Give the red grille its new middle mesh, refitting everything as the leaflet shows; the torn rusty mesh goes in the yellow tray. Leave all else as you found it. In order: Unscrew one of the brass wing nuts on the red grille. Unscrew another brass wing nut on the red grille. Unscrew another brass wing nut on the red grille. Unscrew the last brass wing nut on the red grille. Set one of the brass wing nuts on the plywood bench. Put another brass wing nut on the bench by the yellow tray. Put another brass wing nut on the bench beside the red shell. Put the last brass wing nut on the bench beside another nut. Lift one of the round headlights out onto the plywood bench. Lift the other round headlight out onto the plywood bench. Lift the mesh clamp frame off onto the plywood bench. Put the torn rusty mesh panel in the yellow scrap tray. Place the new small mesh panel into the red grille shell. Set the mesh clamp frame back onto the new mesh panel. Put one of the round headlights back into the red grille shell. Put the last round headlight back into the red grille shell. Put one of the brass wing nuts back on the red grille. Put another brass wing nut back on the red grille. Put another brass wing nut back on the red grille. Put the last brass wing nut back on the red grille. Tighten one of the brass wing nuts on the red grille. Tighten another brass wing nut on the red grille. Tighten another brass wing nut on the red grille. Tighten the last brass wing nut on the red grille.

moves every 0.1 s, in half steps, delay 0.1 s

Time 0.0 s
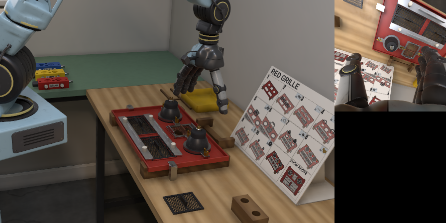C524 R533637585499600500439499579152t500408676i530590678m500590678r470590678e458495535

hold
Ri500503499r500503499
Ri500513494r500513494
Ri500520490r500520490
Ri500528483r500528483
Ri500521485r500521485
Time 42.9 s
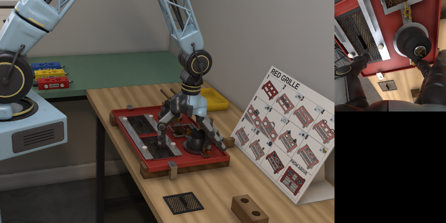C524 R519674576495600500600505501117t500433676i530623658m500573677r470623658e468504556

R495500473m500490502
R505500466m500491501
R513500466
R518500471
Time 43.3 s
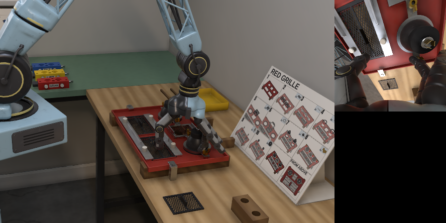C524 R518674571495600500600505502106t500432676i530623658m500562679r470623658e468503553

R522500480m500503500
R524500491m500506499
R522500502m500508499
R518500512m500509499
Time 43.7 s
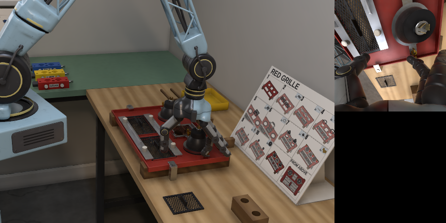C524 R523674567495600500600505501102t500432676i530623658m500557679r470623658e470504551

R508500522m500510499
R500500529m500510499
R493500535m500508499
R485502534
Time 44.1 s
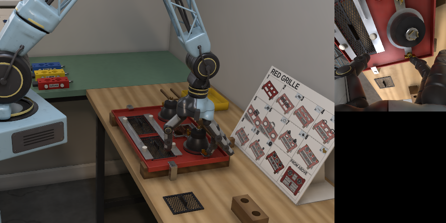C524 R525673570495600500600505500111t500432676i530623658m500567678r470623658e470505553

R478500526
R476498518m500495501
R476498506m500493502
R478500496m500491502
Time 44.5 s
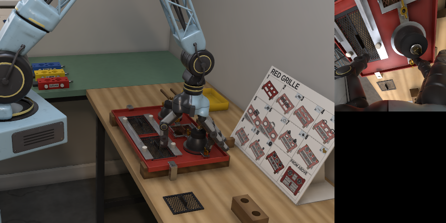C524 R521674576495600500600505500118t500433676i530623658m500574676r470623658e468504556

R487500483m500490502
R493500476m500490502
R500500469m500490501
R509500463
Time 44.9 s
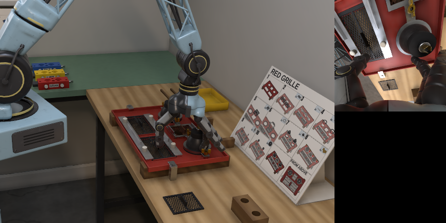C524 R518673574495600500600505502112t500432676i530623658m500568678r470623658e467503555

R516500469
R521500476m500501500
R523500486m500504500
R523500496m500507500
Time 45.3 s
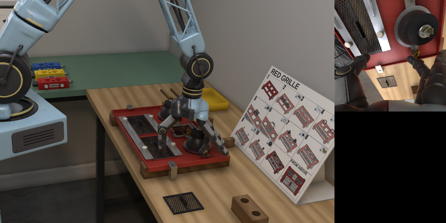C524 R521673567495600500600505501102t500432676i530623658m500557679r470623658e469503551

R518500510m500508499
R513500519m500509499
R505500527m500510499
R498500532m500509499
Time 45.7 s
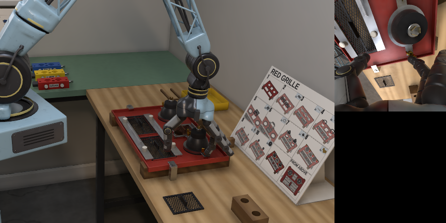C524 R524673568495600500600505500105t500432676i530623658m500560679r470623658e470505552

R489502535m500506499
R482502531
R477500522m500497500
R475500511m500494501
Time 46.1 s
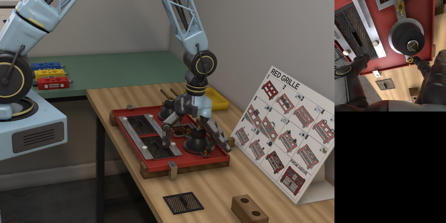C524 R523673574495600500600505500118t500433676i530623658m500574677r470623658e469505556

R478500500m500492502
R482500488m500490502
R490500478m500490502
R498500471m500490501
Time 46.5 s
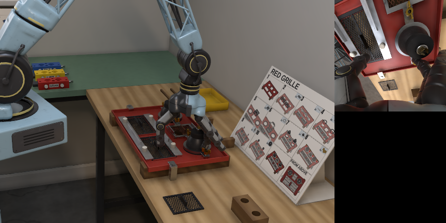C524 R518673575495600500600505501115t500433676i530623658m500571677r470623658e467503556

R505500466m500492501
R513500466m500496500
R520500473
R524500480m500504500
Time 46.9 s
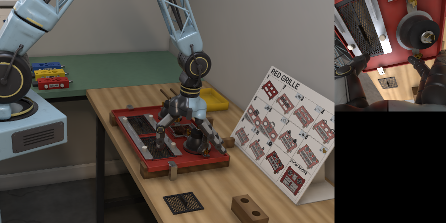C524 R519673569495600500600505502103t500432676i530623658m500559679r470623658e468503552

R524500493m500506500
R522500504m500508500
R515500517
R506500524
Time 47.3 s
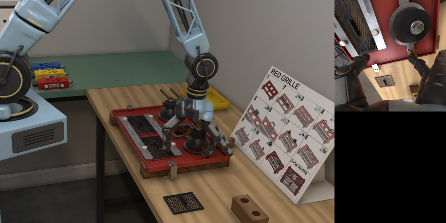C524 R524673567495600500600505501108t500432676i530623658m500563679r470623658e470504552

R498500528
R492500529
R491500527m500496500
R492500521m500495500
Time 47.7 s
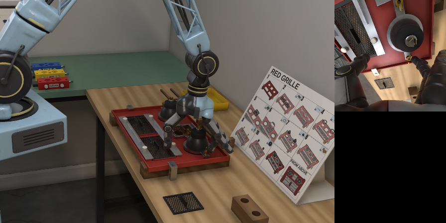C524 R524673573495600500600505500114t500432676i530623658m500570678r470623658e470505555

R498500512m500495500
Rm500498500
Rm500501500
Rm500501500
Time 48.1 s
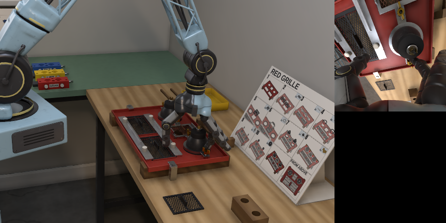C524 R523673576495600500600505501109t500432676i530623658m500565678r470623658e469505557

R500498500
R500494500
R500486500
R500466500
R500448498t500502500i500501499m500498500r500501499
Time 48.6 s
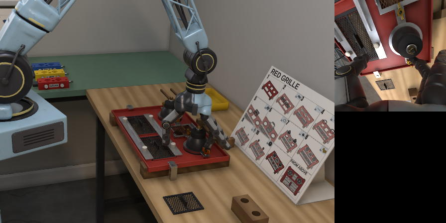C524 R523672576495600500600505501110t500432676i530623658m500565678r470623658e468504556

R503440496500496500500t500505500m500494500
R509446496500490500500t500509500m500491500
R524470495500478498500t500511500i500502498m500489500r500502498
R535496491498468498500m500489500
